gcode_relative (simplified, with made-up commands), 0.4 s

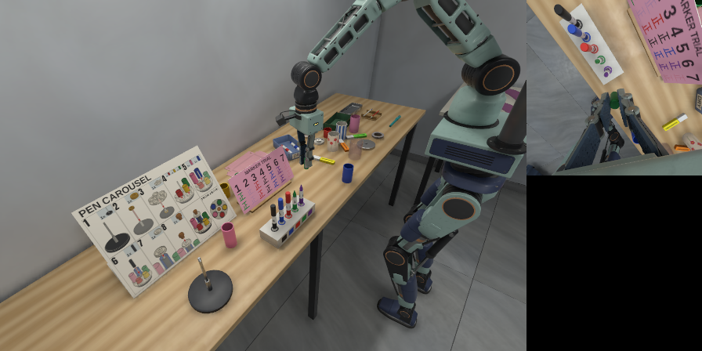R 397 399 978, 0 -1 -100, 95 -30 0, 16. Base. Camera -34 1035 1491, 57 -57 -60, -74 -66 -8

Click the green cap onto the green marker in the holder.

G91 G1 X1.8 Y69.2 Z-15.9 A-0.1 B-0.2 C2.2 S0.0
